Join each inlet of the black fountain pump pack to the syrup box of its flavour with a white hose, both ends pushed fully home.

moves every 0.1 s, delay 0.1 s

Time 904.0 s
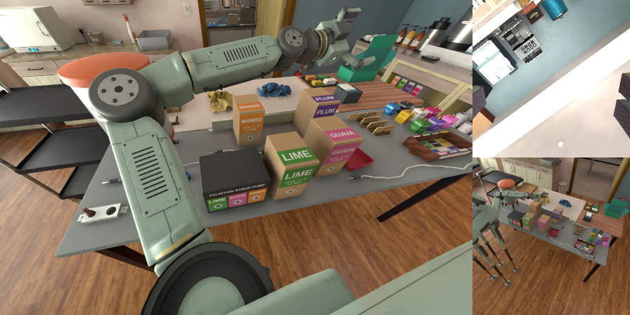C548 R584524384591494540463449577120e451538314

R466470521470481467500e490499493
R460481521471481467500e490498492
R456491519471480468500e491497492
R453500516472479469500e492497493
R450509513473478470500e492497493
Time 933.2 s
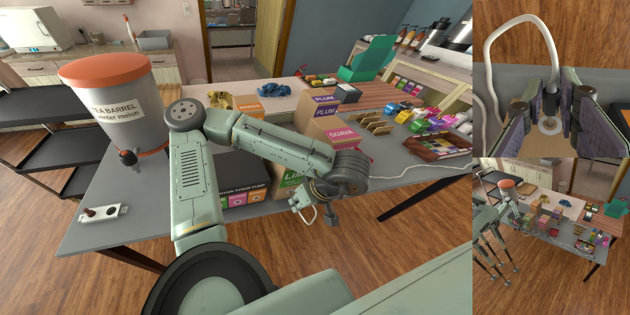C548 R549622308495598521403500474017e469559330

R498499511
R497500514e492498497
R496500515
R496500518
R497500514
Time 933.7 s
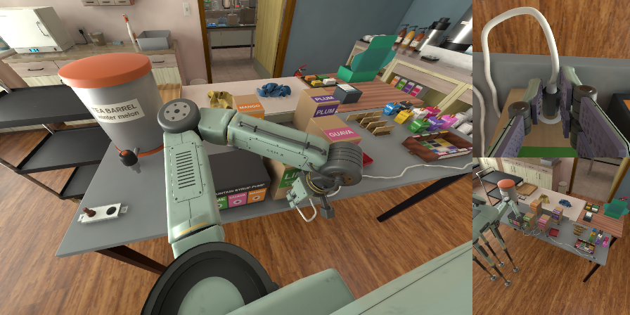C548 R548622313495598520403500475017e466559329

R498500509
hold
hold
R500500503
R500500499
hold
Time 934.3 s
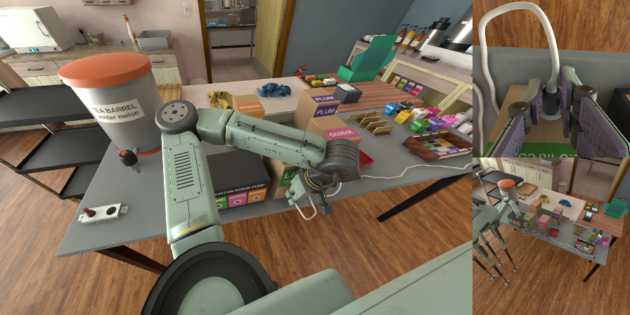C548 R548622314495598520403500475017e465559329

R500500499
hold
hold
R500500500500500500514
hold
R500500501
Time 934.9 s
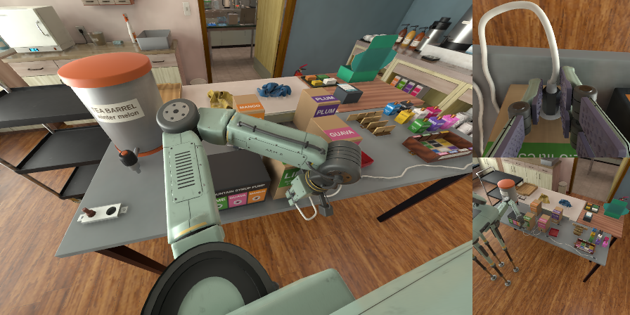C548 R548622314494598521403500474017e465559329

hold
hold
hold
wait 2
R500497499
R501494497
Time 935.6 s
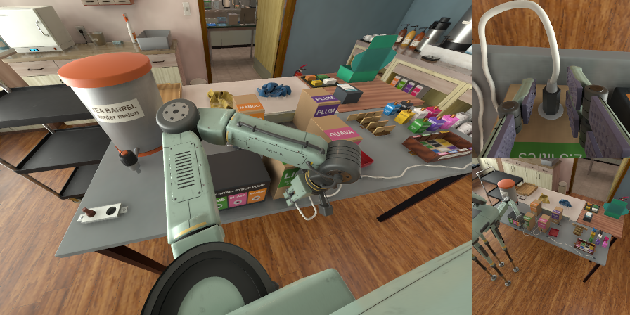C548 R548622314494598521403500474031e465559329

R502488493500500498500
R502482489500499496500
R502472487499498495500
R501465487498497493500
R499459489497497492500e485489491
